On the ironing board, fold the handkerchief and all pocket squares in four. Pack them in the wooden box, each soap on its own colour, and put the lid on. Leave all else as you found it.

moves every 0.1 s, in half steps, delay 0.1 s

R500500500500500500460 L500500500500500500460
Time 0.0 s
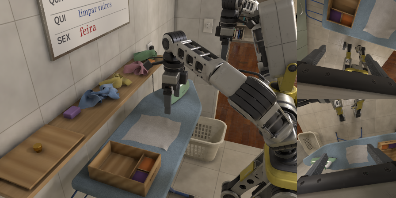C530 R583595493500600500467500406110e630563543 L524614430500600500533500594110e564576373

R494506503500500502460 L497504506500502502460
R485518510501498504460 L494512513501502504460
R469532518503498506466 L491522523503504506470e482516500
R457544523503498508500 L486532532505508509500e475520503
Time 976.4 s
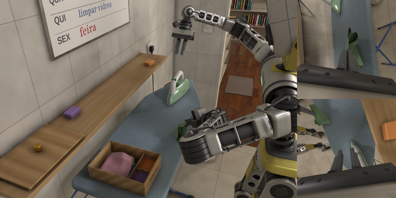C530 R544617564479594471414497552020e624587577 L547672486453553570529585456003e538626388

L469464472494500497500
L469466474497498496500
L469468474
L467470472496500497500
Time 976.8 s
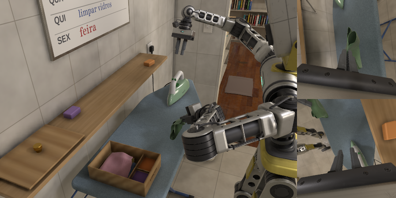C530 R544617564479594471414497552020e624587577 L540664480454556568532583454003e538615380

L465472471
L465472471496500497500
L464472469496500497500
L464472467496500497500
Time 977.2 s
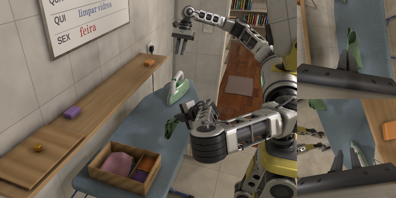C530 R544617564479594471414497552020e624587577 L532658474455559567533581451003e541608370

L464476467496500497500
L462478467496500497500
L462480467496500497500e524468471
L462482467496500497500
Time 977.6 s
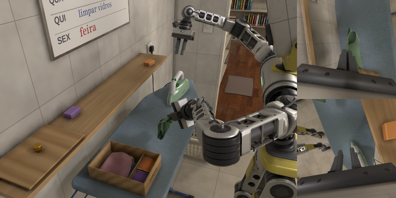C530 R544617564479594471414497552020e624587577 L524652467456561565534579449003e547601362

L460484466494500497500
L460488466494500497500
L460492466496500497500
L460494466496500499500
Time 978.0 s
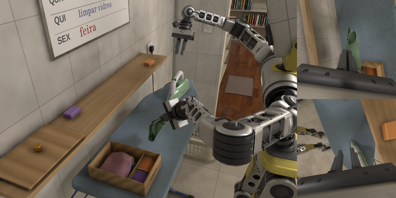C530 R544617564479594471414497552020e624587577 L516649460457564563536576446003e551596357

L460492466496502499500
L460492465496502499500
L460494465496502499500e512506487
L458496464496502499500e510510487
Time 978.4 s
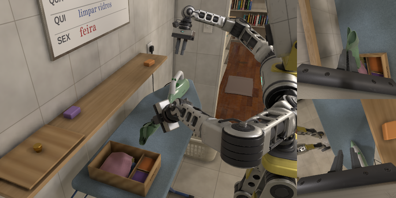C530 R544617564479594471414497552020e624587577 L507648452458566562536575444003e555594353

L458498466496502497500
L458498466
L456496468498502500500
L456496470500502500500
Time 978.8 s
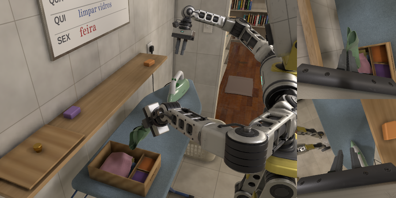C530 R544617564479594471414497552020e624587577 L497647445460568561536573442003e556595351

L455498474502500498500
L455502476504498497500
L454504478508498497500
L454510480512498498500
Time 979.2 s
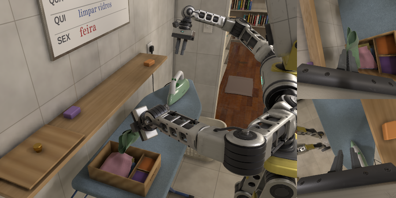C530 R544617564479594471414497552020e624587577 L487647439461567563537574444003e556597351

L456512484514496498500
L457512486512496498500
L467510490510496497500
L477508493506498499500
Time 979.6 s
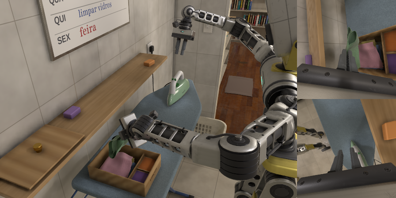C530 R544617564479594471414497552020e624587577 L478649436461562568540578452003e554602353

L488504498504500501500
hold
hold
hold
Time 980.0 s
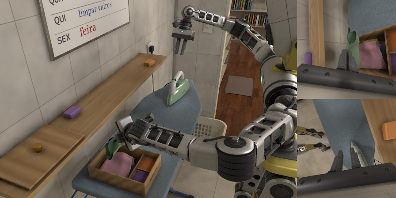C530 R544617564479594471414497552020e624587577 L476650436461560570541579455003e553604353

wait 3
L496502499
L490506499
L486512498
L482514498502502500500
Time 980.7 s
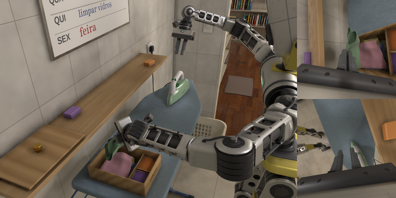C530 R544617564479594471414497552020e624587577 L474651436461560570541579455003e552604354

L478516499
L478518499502502500500
L478520499502502500500e486508514
L480520501504502503500
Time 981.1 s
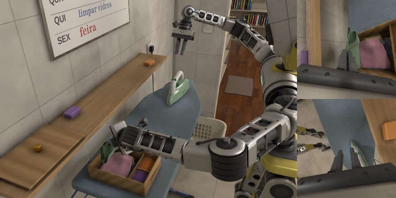C530 R544617564479594471414497552020e624587577 L470655435462559572540580455003e550607357

L477518503504504503500
L479522503504504503500
L481524506502504502500e489534519
L483524504e492536517
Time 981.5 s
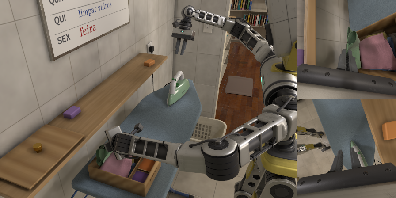C530 R544617564479594471414497552020e624587577 L465660436463556574537582456003e547611361

L490526499496500497500
L498528498492500497500
L505532495485498494500
L509532491481496493500
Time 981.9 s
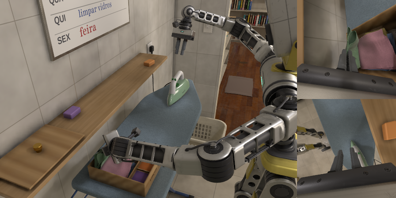C530 R544617564479594471414497552020e624587577 L464666436465560572538579453003e546616364

L515528492479496493500
L519526490479496493500
L520524488480498495500
L520524488480498495500
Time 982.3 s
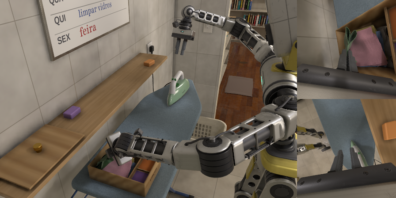C530 R544617564479594471414497552020e624587577 L467672434466572560543569442003e545613364

L522526489481498493500
L521524491483498494500
L519524490485500494500
L522524489487500494500
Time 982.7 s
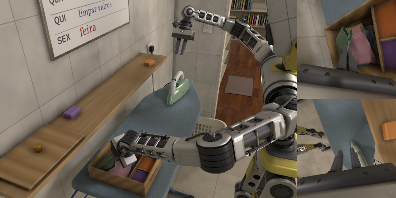C530 R544617564479594471414497552020e624587577 L471677432468581550546559434003e545609364

L522522489490500497500
L522518489
L520514488502498502500
L518510488505494505500
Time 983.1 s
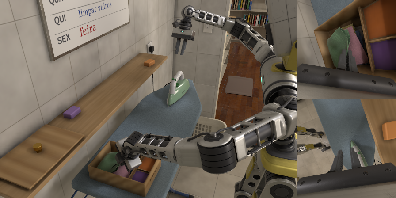C530 R544617564479594471414497552020e624587577 L476681429469584545547555431003e545609363

L515504494507494505500
L513502496507496505500
hold
hold
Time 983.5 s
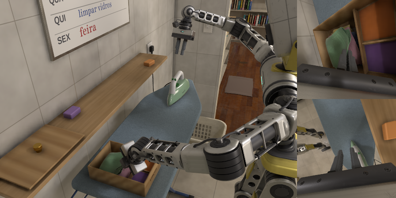C530 R544617564479594471414497552020e624587577 L479682427464580548548560436003e549609359

hold
hold
L500500500500500500515
hold
hold
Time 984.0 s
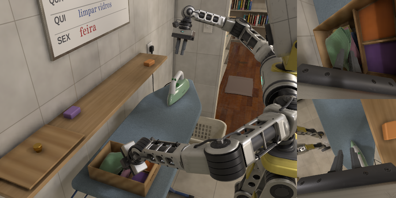C530 R544617564479594471414497552020e624587577 L479682428464580548547560436018e549609358

hold
hold
hold
L500498498
L503494494e503490496
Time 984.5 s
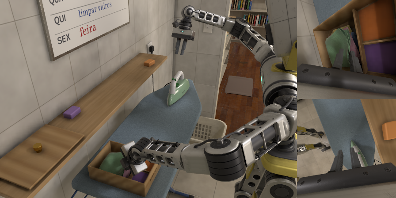C530 R544617564479594471414497552020e624587577 L479682428464580548548560436018e549609358

L507488491
L510480485
L513474481
L512468485
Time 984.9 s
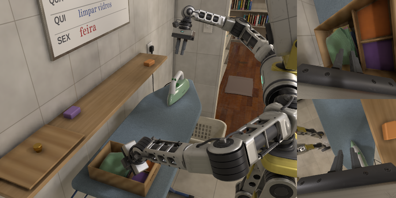C530 R544617564479594471414497552020e624587577 L480680425464580548548560436018e551607356

L511466489498498498500
L509462493497496496500
L509460495495494495500
L508460497493494495500
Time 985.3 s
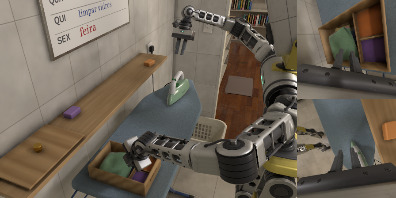C530 R544617564479594471414497552020e624587577 L483672423465581547549558436018e554605352

L506462497493494493500
L506462501493492493500
L504464501495492495500
L502472502497496496500e499482504
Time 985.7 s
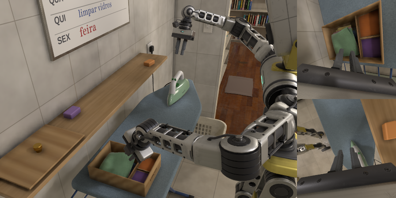C530 R544617564479594471414497552020e624587577 L484664422466585540555553435018e554601352

L502482502496498497500
L500490500
hold
L500500500
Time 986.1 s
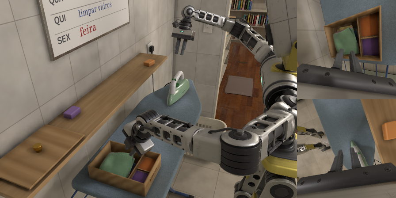C530 R544617564479594471414497552020e624587577 L485659422467587537558550435018e554599353

hold
hold
L500500500500498498540
L500490502498496498540
L499478504497494496530
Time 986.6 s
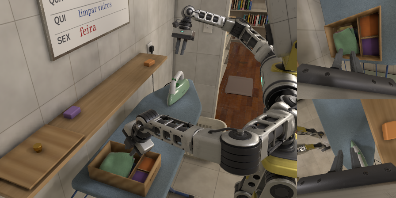C530 R544617564479594471414497552020e624587577 L485659422467587537558550436035e554599353

L497464506493490493500
L495454507491486491500
L493448509489484489500
L491446511490482487500
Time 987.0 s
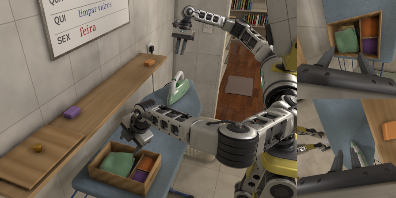C530 R544617564479594471414497552020e624587577 L484652424468590531565544438065e552595356

L488444513490480487500e478460546
L490444515490482487500e480460548
L488444515490482487500e481464550
L486446514492482487500e479468556
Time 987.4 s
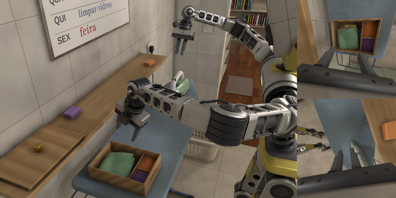C530 R544617564479594471414497552020e624587577 L482640426474595519577532445065e548587365

L484448516492482485500
L484448518492484485500
L483450520492484487500
L484456518492486487500
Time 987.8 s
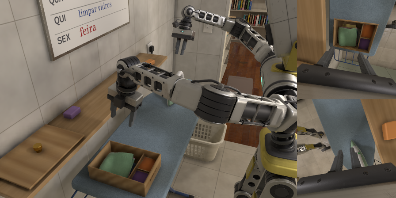C530 R544617564479594471414497552020e624587577 L479628430483598510587519454065e543581378

L486468514493490489500
L491478511497492494500
L495488505
hold
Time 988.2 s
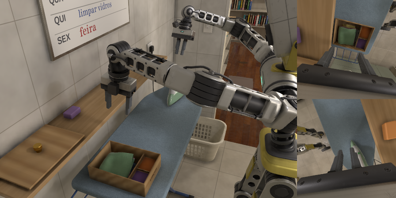C530 R544617564479594471414497552020e624587577 L476620433491599504592510461065e541579392

L498500500500500500500
hold
hold
B501500500
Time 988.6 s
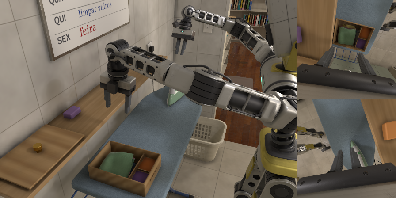C530 R544617564479594471414497552020e624587577 L476620433491600504592510462065e540579393

B508500500
B522500500
B537500499
R494504503500500498500 L494506501 B548500499
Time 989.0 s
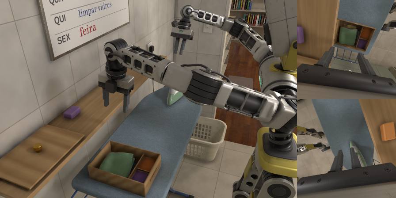C530 R541616565479594471414497552020e620587578 L473619434490599504592511462065e537579394

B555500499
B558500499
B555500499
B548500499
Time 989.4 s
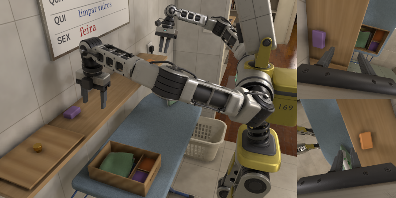C530 R519617573480594472415497552020e599587586 L450620443491599504592510462065e515579402

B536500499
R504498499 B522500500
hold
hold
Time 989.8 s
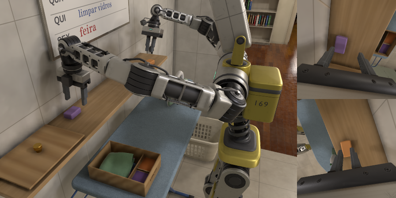C530 R504617579480594472415498552020e584587591 L434620449491600504592510461065e499579408

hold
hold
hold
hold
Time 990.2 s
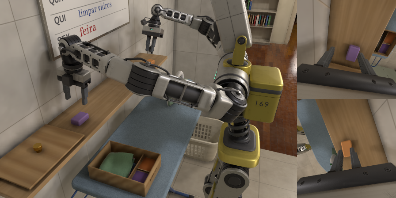C530 R504617579480594472415497552020e584587591 L435620448491599504592510461065e499579408

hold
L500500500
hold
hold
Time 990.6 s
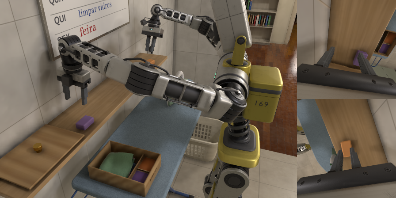C530 R504617579480594472415497552020e584587591 L435620449491599504592510462065e499579408

R500502500500500500540 L503500494500500500494
L508500489
R500506498500500498500 L513500481498500498500
R500510498498502498500 L515502476499502496500
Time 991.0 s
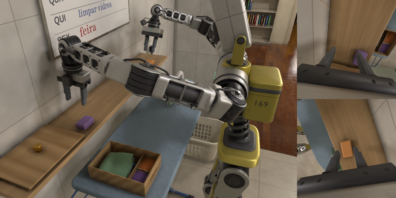C530 R504617579480594472415497552053e584587591 L435620447491599504592510461059e499579406

R500512498498502498500 L516504474499502496500
R500512498 L516506472499500496500
R500514498500500498500 L518506472497500496500
R500516500 L518508472497502496500
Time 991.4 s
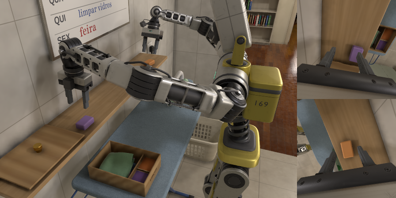C530 R504620579481594471415499553060e584588591 L438621442494600503592507461059e501579400

R498518498500500498500 L518512472497502496500
R500520498 L518518472499502494500
R500522498 L515522476499502494500
R500522498 L513524479499502496500
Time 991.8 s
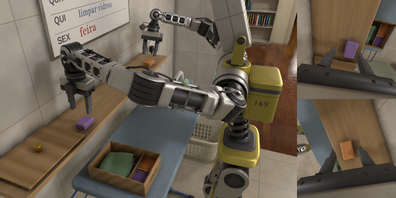C530 R504623578482594471415500553060e583589592 L442624436497600501591503459059e502580394

R498526498 L508526489499502496500
R498528498 L503528494e501504496
R500528500 L500528498
R500526500 L500526498
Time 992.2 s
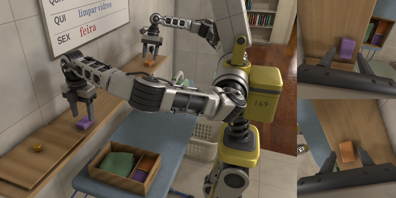C530 R503629578482594471415500553060e584592592 L444629433500600500591500458059e502582391

R500520500 L500524500
R500516500 L500518500
hold
hold
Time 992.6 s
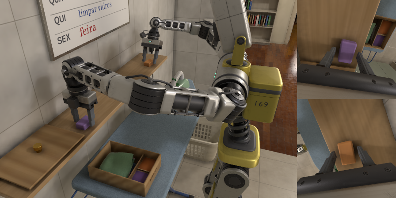C530 R503634578482594471415500553060e585593593 L444634433500600500591500458059e502584390

R500500500 L500500500
hold
R500500500500500500495 L500500500500500500495
hold
R500500500 L500502500500498502495
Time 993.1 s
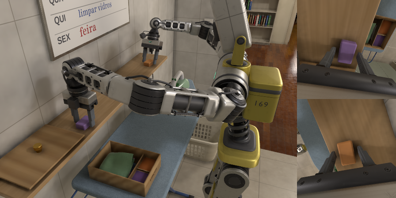C530 R503634578482594471415500553059e585594593 L444635433500600500591500458055e502584390

R500502500498500500495
L500500500498500500495
R500500500500500500495 L500500500
L500502500500500500495
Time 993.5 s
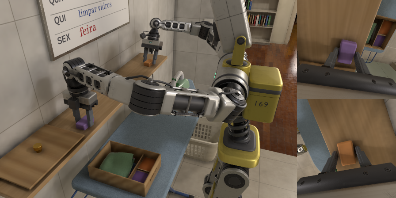C530 R503634578482594470415500553050e585594593 L444635433500600500591500459045e502584390

R500500500500500500495
L500500500500500500495
R500500500500500500495
hold
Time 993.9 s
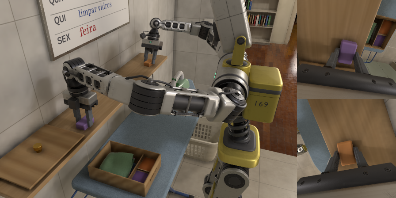C530 R503634578482594471415500553040e585594593 L444635433500600500591500459040e502584390

R500500500500500500495
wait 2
R500486498 L502486500
R500474498 L502472500
R501464496 L504464499
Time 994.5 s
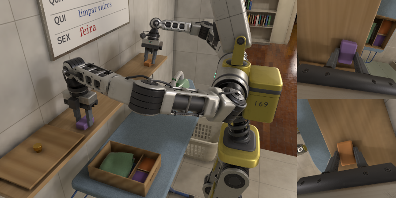C530 R503633578482594471415500553039e585594593 L444634433500600499591500459039e502583390

R505464493 L511464495
R508470483 L526470489502500498500
R514480474500498500500 L543482483502498498500
R520486468500496502500e516490502 L557490477e531494448
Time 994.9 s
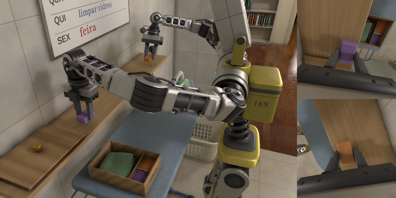C530 R504626576482594471415500553039e584591592 L447627432500600500591500459039e504581388

R523490463500496500500 L566494476e536496444
R523494461500496500500 L566496476e535504446
R519498462500496500500 L561502478e533510452
R519502464500496500500 L557510479498498500500
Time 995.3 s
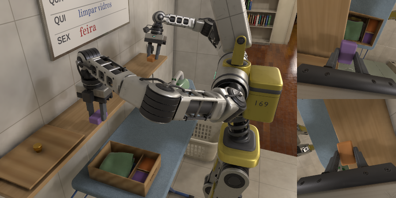C530 R509624568482594471414500550039e588590593 L460625426500600501591501460039e511581376

R519504462500496500500 L555518479
R517504460500496500500 L553528481
R515506460 L553534481
R515508460498496500500 L551540482500498498500
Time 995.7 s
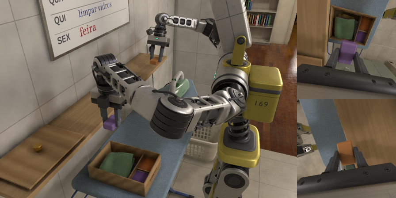C530 R513625559483594470412499548039e590590593 L472629422499600500592501460039e518586367

R515510462 L546542484
R515510462500496500500 L540544485
R513510461 L536546487
R513512461500498500500 L532548488
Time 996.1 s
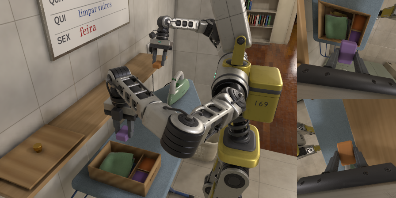C530 R516627551484594469411500546039e590590594 L483638418500600500592500461039e523593359

R513516463500496500500 L529550492
R511518463 L527554491
R511520465498498500500 L525556491
R509520465498498500500 L521558493
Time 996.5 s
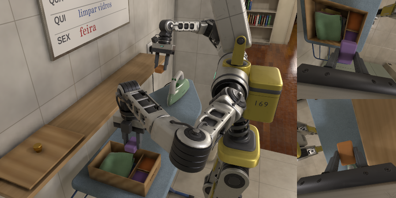C530 R518630543484594470410499544039e589591594 L489648416500600500592500461039e528599355

R508518467500498500500 L517560496
R508516471500498500500 L512560498
R505514474500498500500e492494497 L508560497
R505512478e492494497 L506556497
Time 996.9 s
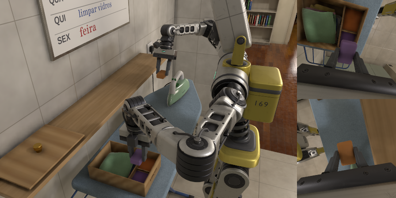C530 R520634535485594469410500543039e587591593 L493663415500600500592500461039e530603353

R505510480500498500500e492496497 L504550499
R502508486 L502540500
R501504492 L500528500
R501502496 L500514500
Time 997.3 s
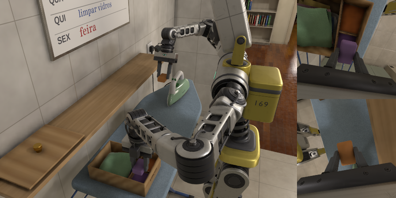C530 R521637531485594469409500542039e586590593 L494674414500600500592500461039e530605353

hold
hold
hold
L498500500
L498502500
